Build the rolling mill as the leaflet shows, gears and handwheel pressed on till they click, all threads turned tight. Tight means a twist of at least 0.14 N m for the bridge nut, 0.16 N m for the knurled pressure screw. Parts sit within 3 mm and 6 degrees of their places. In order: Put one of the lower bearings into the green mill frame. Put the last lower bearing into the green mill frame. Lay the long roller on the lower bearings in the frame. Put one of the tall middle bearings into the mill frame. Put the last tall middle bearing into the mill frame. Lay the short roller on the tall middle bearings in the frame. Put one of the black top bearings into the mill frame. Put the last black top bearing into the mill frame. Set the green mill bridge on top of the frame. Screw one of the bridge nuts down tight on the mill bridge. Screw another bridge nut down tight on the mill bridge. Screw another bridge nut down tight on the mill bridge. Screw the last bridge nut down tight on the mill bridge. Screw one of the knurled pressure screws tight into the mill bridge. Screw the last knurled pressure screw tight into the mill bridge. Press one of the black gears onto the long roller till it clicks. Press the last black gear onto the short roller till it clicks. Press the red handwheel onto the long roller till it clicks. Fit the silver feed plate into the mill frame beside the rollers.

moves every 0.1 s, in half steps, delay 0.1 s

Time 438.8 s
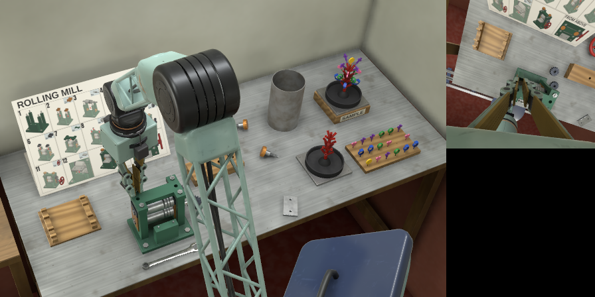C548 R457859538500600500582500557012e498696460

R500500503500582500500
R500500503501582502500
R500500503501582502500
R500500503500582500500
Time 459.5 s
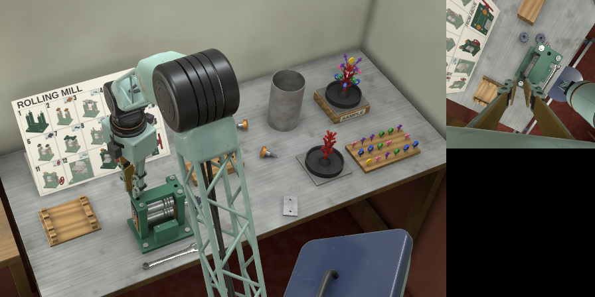C548 R457859539500600500578500438021e498696461

R500500500500422500500
R500500500500422500500
R500500500500422500500
R500500500500422500500
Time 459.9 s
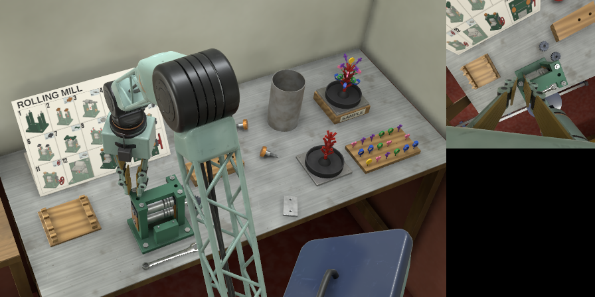C548 R457859539500600500600500493021e498696461

R500500500500422500500
R500500500500420500500
R500500500500422500500
R500500500500422500500
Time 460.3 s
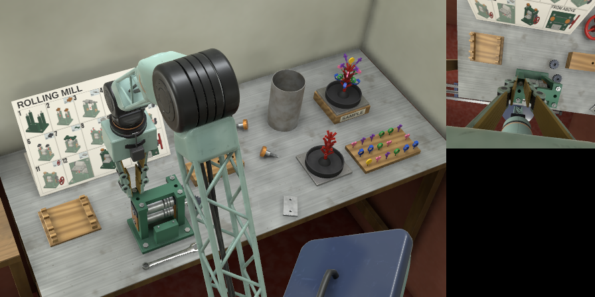C548 R457859539500600500586500551021e498696461

R500500500500422500500
R500500500500422500500
R500500500500422500500
R500500500500422500500
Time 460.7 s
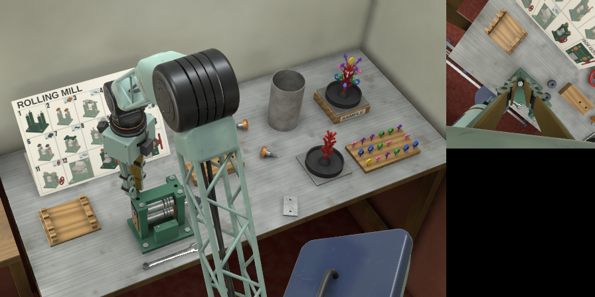C548 R457859539500600500542500591021e498697461

R500500500500422500500
R500500500500422500500
R500500500500422500500
R500500500500422500500
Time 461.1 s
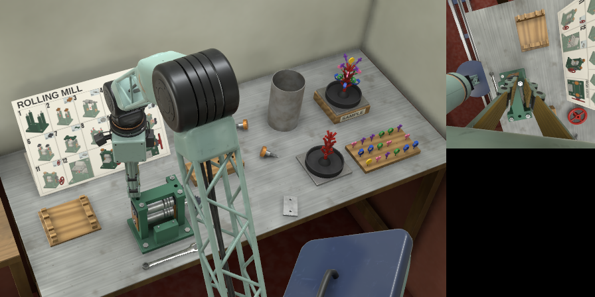C548 R457859539500600500483500599021e498697461

R500500500501422502500
R500500500501420502500
R500498500500422500500
R500500500500422500500
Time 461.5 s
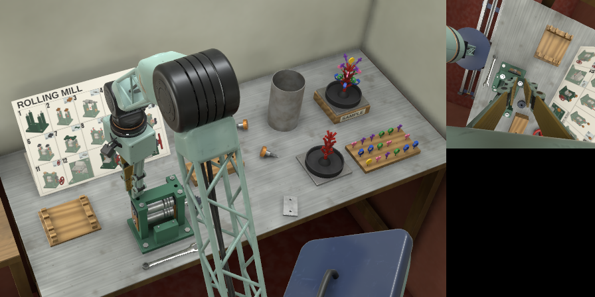C548 R457859539499600500430500571021e498696461

R500500500500436500500
R500500500500468500500
R500500500
hold
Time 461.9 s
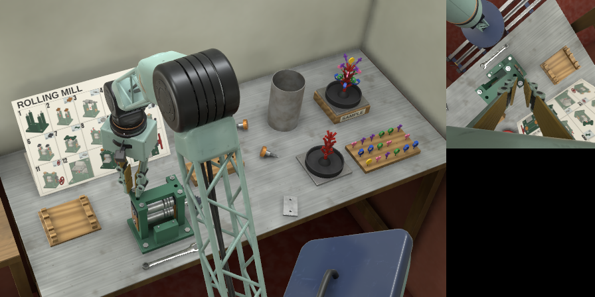C548 R457859539500600500406500534021e498696461

R500500500500502500486
hold
hold
hold
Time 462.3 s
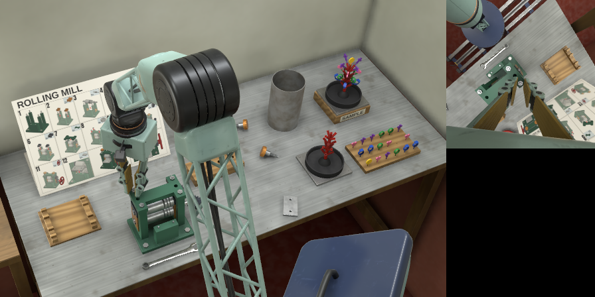C548 R457859539500600500406500535014e498696461

hold
hold
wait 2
R498500501500532500500
R498500501500566500500
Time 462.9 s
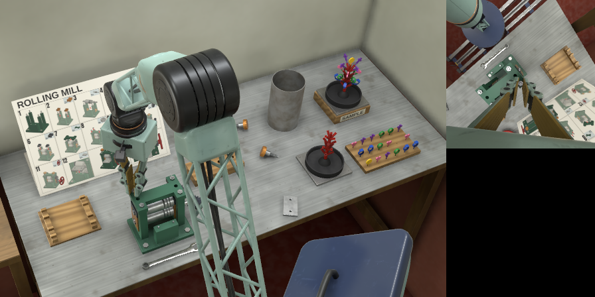C548 R457859539500600500406500535012e498696461

R498500501500580500500
R498500501500580500500
R498500501500580500500
R498500501500580500500
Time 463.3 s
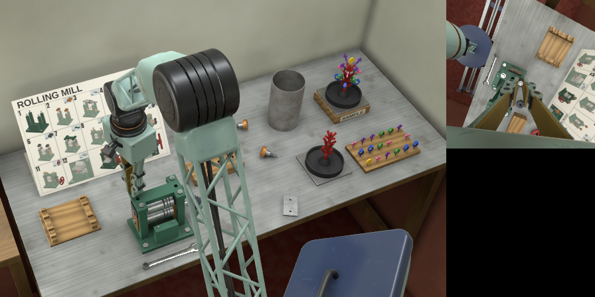C548 R457859539500600500438500578012e498697461

R498500501500580500500
R498500501500580500500
R498500501500580500500
R498500501500580500500
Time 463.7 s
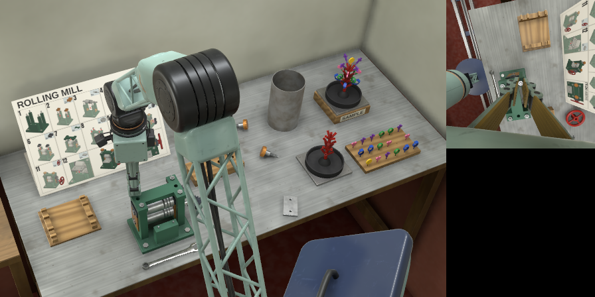C548 R457859538500600500494500600012e498697461

R498500501500580500500
R498500501502580499500
R498500501500580500500
R498500501500580500500
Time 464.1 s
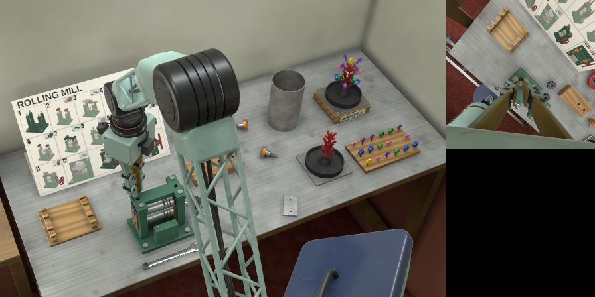C548 R457859538500600500552500586012e498696461

R500500503501580502500
R500498503501580502500
R500498503500578500500
R500498503500580500500
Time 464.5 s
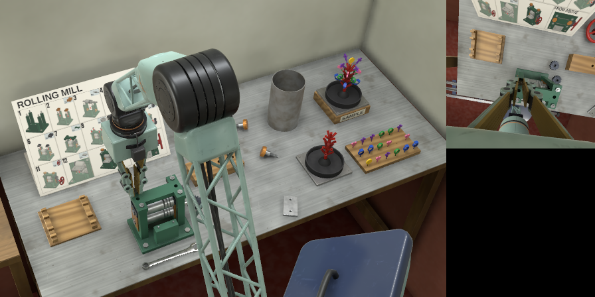C548 R457859538500600500591500541012e498696461

R500498503500580500500
R500498503501580502500
R500498503503580500500
R500498503502580499500
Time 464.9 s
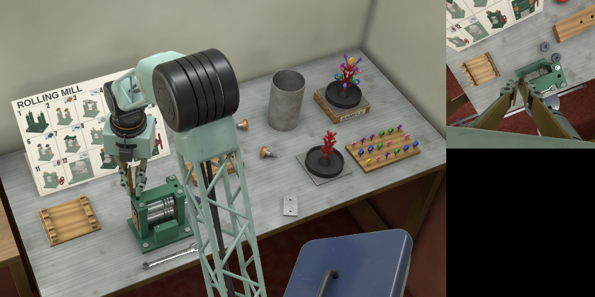C548 R457859538500600500598500483012e498696461

R500498503500580500500
R500498503500580500500
R500498503500580500500
R500498503501580502500
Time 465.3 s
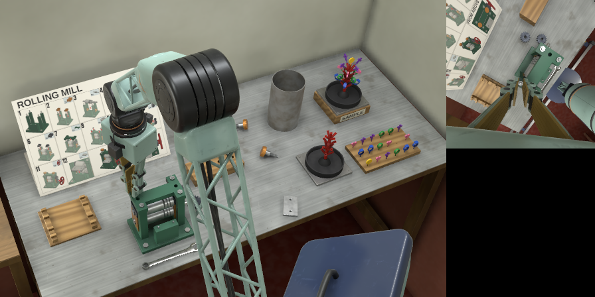C548 R457860538500600500571500430012e498697461

R500498503501580502500
R500498503500580500500
R500498503500580500500
R500498503500580500500
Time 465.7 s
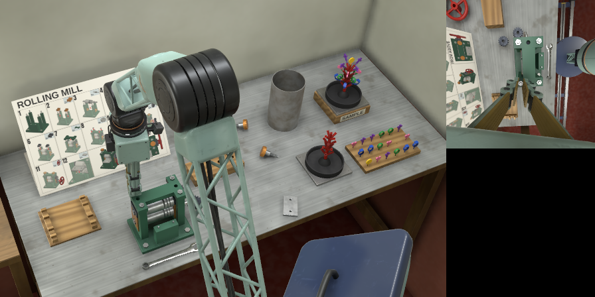C548 R457860538500600500518500402012e498697461

R500498503502578499500
R500498503502554499500
R498498501501524502500
hold
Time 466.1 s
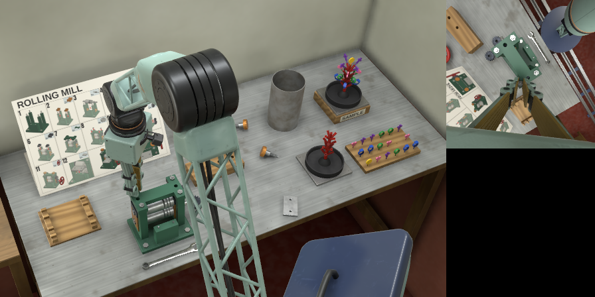C548 R457860539501600500468500405012e498697461

hold
R501498502500502500510
hold
hold
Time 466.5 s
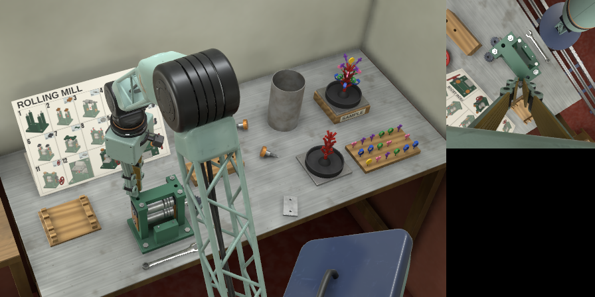C548 R457860539499600500466500406012e498696461

hold
hold
hold
R501492502
R505468507
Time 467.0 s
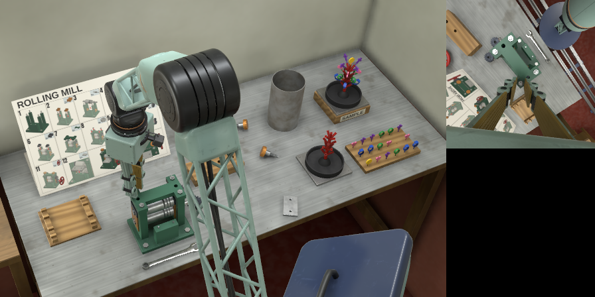C548 R457859539499600500466500406023e499696461

R517454520500500500527
R537466545500496500500
R556486573500494500500
R569500588499494498500
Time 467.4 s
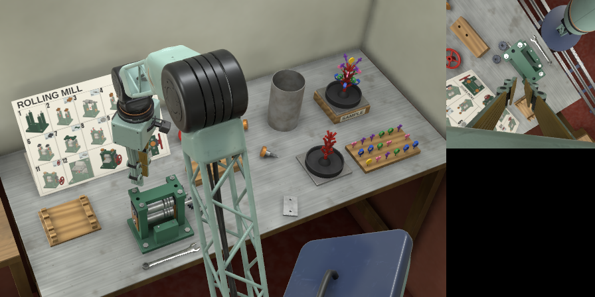C548 R462852546499600500467500405030e502695459

R577508595500494497500
R578518597502492499500
R577526595503492498500
R574534595503492498500
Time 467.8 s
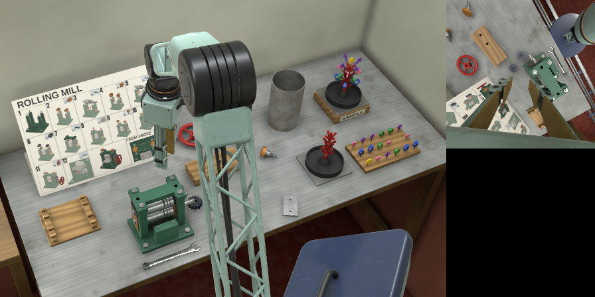C548 R479854566499600498473498404050e507700473

R573540593503494498500
R574542592505494497500
R574542592505492497500
R573544590505492497500
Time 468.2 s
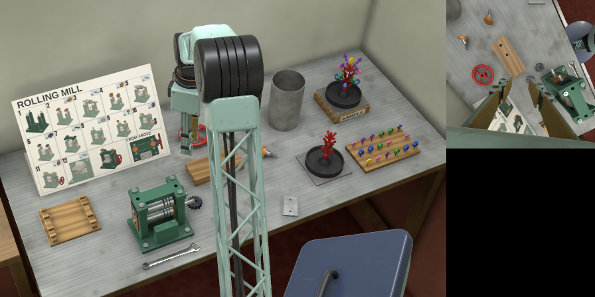C548 R495862586499600498478498403050e513709490

R574544592506494498500
R573542593506494498500
R574542592504492499500
R572544591503492498500
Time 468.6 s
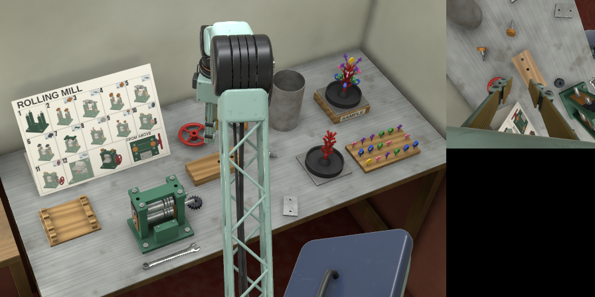C548 R511871605499600498483498401050e520721506

R574544592505494497500
R573544593506494498500
R572542589506494498500
R566540583506494498500
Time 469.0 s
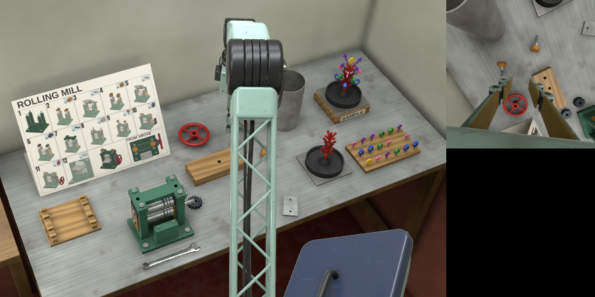C548 R527880625499600498488498401050e528736522

R555534571506494498500
R542524553
R523516533505498497500
R510506515
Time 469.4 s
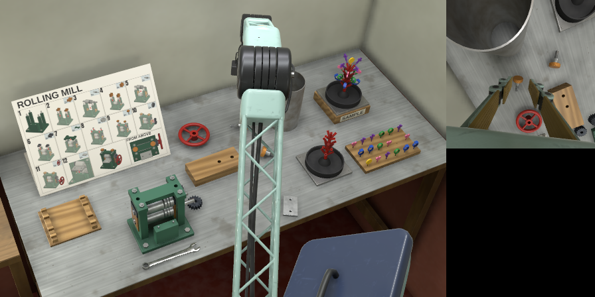C548 R538886638499600498492498400050e535749533

hold
hold
hold
R494522499500498500500
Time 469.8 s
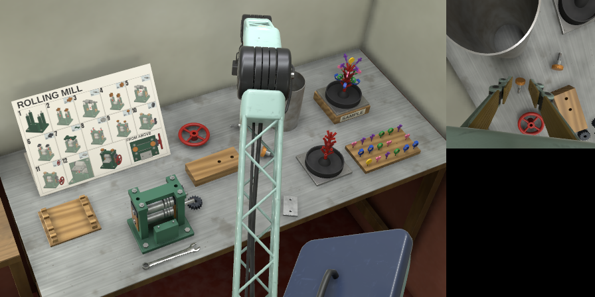C548 R539886639500600500492500400050e535750533

R491542501
R494550502500498500500
R497538500
R500518500
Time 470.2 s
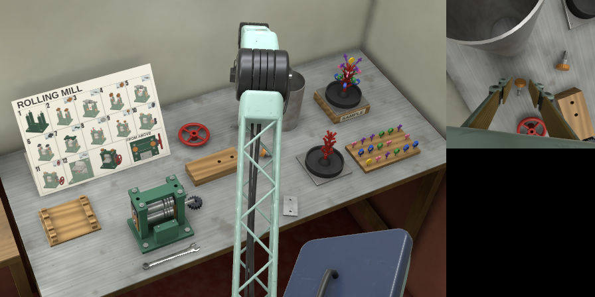C548 R538895639500600499493499400050e534754536

hold
hold
R500500500501500502460
R500502500500500500460
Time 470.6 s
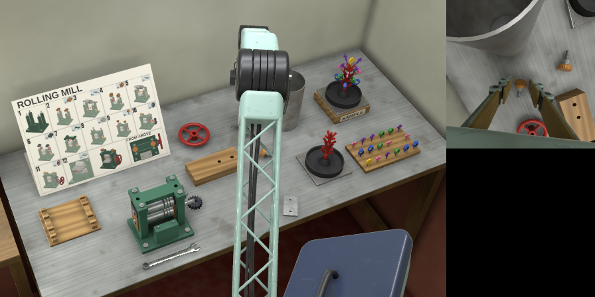C548 R538896639500600500494500400050e534754536

R500500500500500500460
R497500500500500500461
hold
R500500500
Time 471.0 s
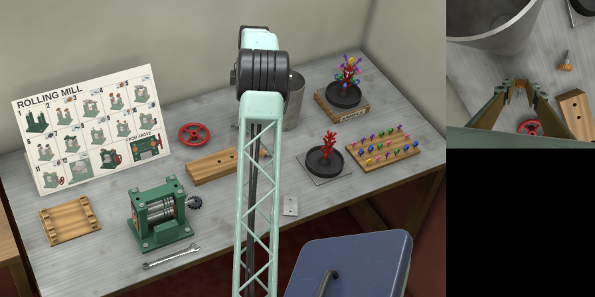C548 R538896639500600500493500400032e534754536

hold
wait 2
R498472497
R493446490500500497500
R478434469499500488500
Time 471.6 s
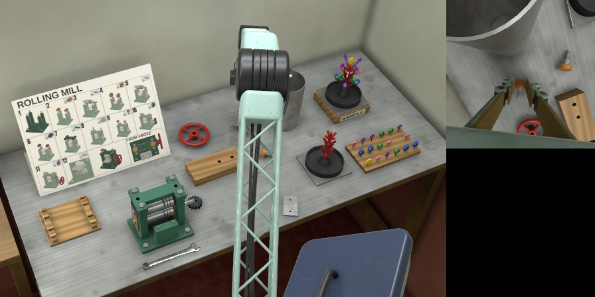C548 R537895639500600500493500400032e534753535

R459446448498500480500
R442452428498500472500
R434456417495500469500
R431462412494500467500
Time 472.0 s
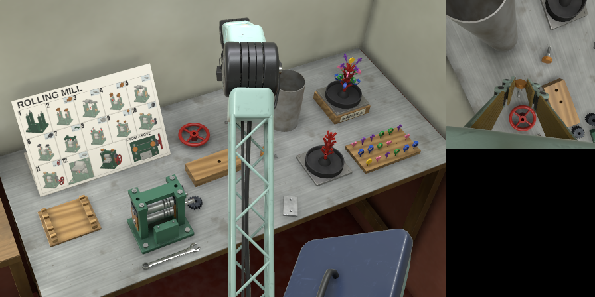C548 R530882629512599501493502400032e524740525

R431464412493502466500
R432462411493502466500
R433462412494502467500
R431462412494502467500
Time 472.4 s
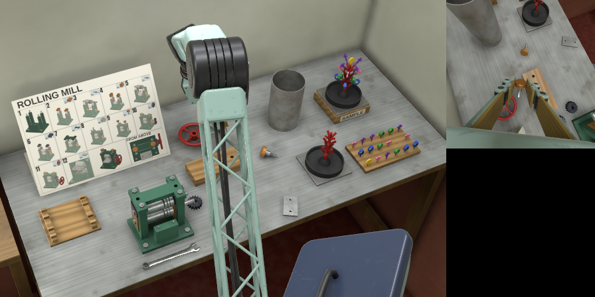C548 R515874610535594500494502400032e506730514

R431462412494502467500
R432464413494502467500
R433464412494502467500
R432462411494504467500
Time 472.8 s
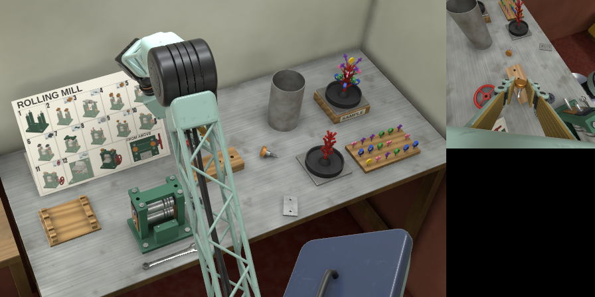C548 R500866591556583498494502400032e489726504

R431462412494504467500
R431464412494504467500
R432464413493504466500
R431462412493504466500
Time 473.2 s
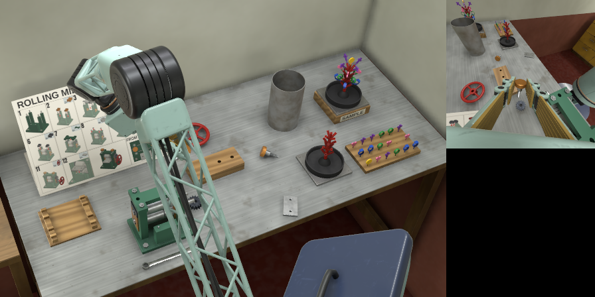C548 R485857572573568497494502400032e472726496

R431464412494504467500
R433464412496504466500
R432466413496504466500
R433470415496504466500
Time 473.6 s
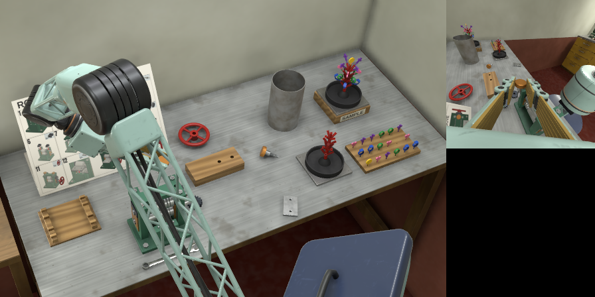C548 R471849553587550495494501400032e455730489

R436480420495504469500
R451498437496504473500
R466516455496504481500
R481528477498504490500
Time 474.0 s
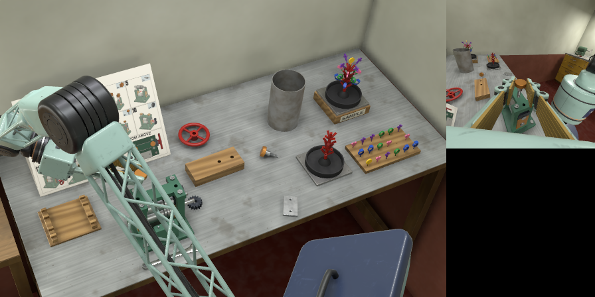C548 R457845536595531494494501400032e440737483

R491532491499504496500
R499522498
hold
hold
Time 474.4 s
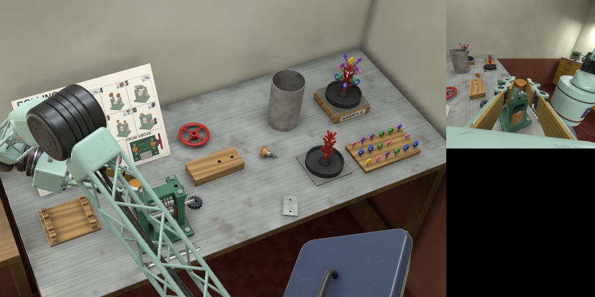C548 R455851533596525492492500400032e434744486

hold
R503502498
R507506495
R505510497
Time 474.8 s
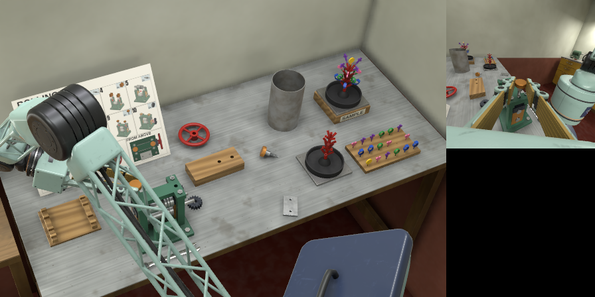C548 R455851533596526492492500400032e435744485

R500510500
hold
hold
hold
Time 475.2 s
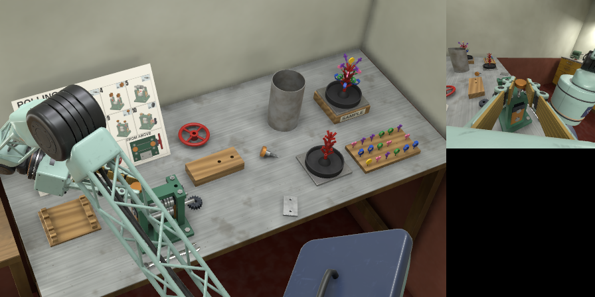C548 R456853533596526492492500400032e434745486

R500510500
R500520500
R500520500
R500514500
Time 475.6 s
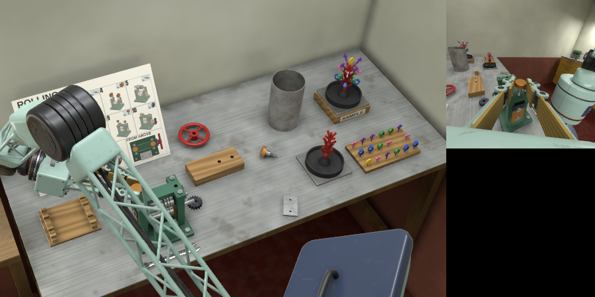C548 R456855533596526492492500400032e434746486

R500512500500500503500
R500510500
hold
hold
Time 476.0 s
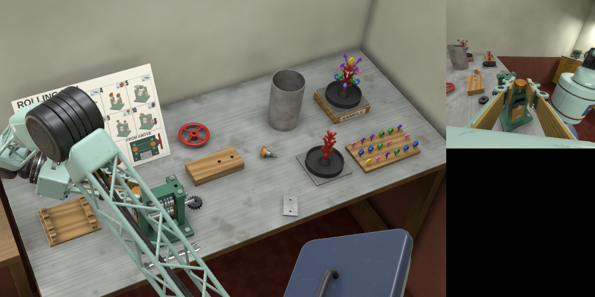C548 R456857533596526492492500400032e433747487

R500502500500500500514
R500500500
hold
R500498500501498502500
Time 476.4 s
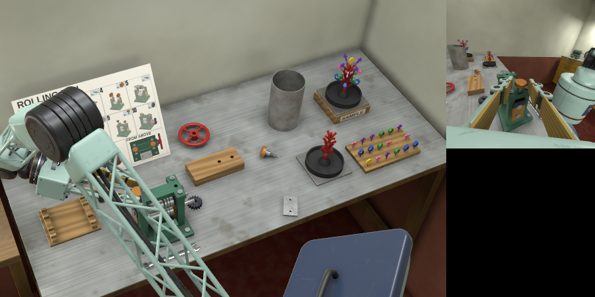C548 R456858533596526492492500400046e433747487

R500492500500490507500
R502486499500480514500
R502488499500468524500
R501494502497458531500
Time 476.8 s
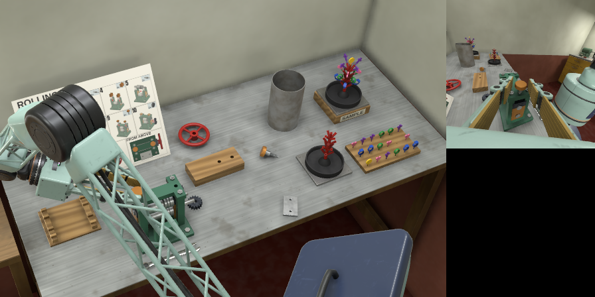C548 R456856533595532502502500400046e435741483

R503494500493454535500
R503496500491454536500
R503496500488454535500
R503496500485454535500
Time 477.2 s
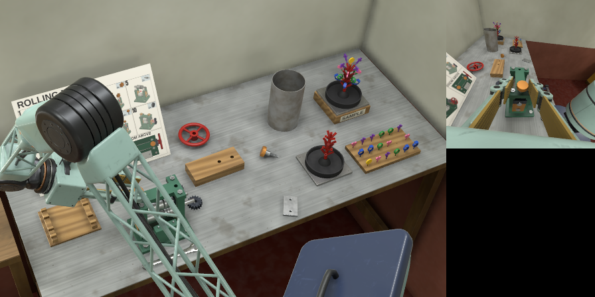C548 R457855533579553530536499407046e446721465

R501496502483454534500
R501496502479454532500
R502494503475454530500
R502494503471452528500
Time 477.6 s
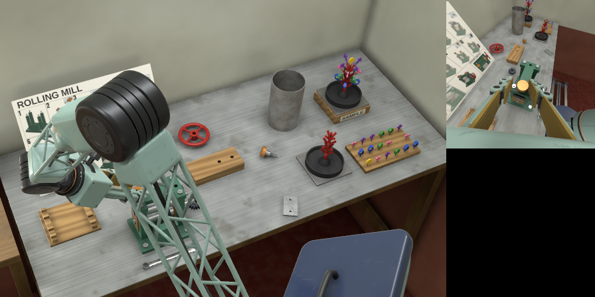C548 R457855533551573545567500426046e468702450

R502496503471454525500
R502496503472462520500
R502496503476466514500
R503496500478470513500
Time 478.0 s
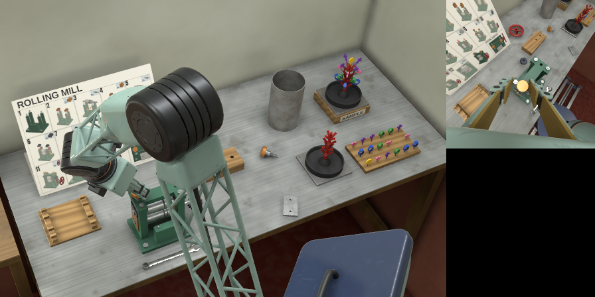C548 R458854533524588541587499451046e490692441

R503496500480472509500
R503500500480472507500
R502500499480474507500
R503496500480474507500
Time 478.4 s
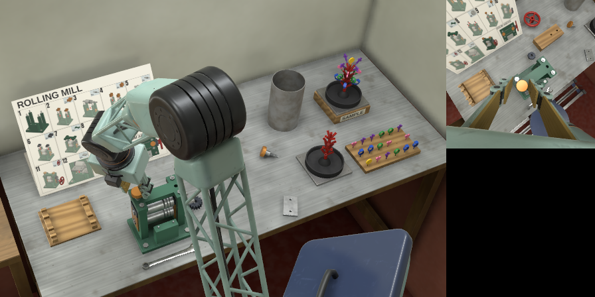C548 R458854533510595531596500472046e500689440

R501498502479472505500
R503500498480470502500
R503500498478470501500
R503498498476466500500
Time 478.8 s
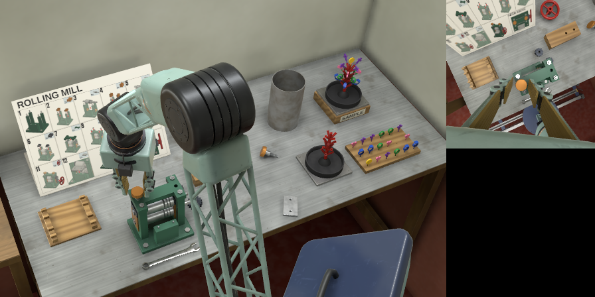C548 R459853533501598518600500493046e503690443

R503498500473464500500
R503506500479472498500
R500514500487484499478
R502512499
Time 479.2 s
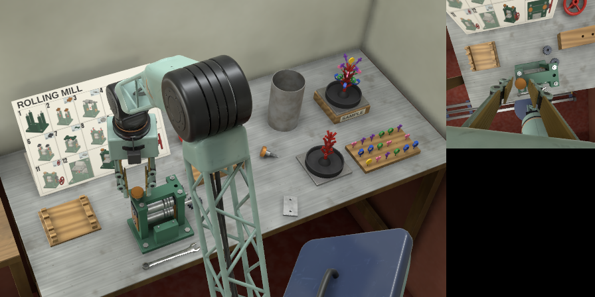C548 R459853533500600501599500515046e503692451

hold
hold
hold
R500498500
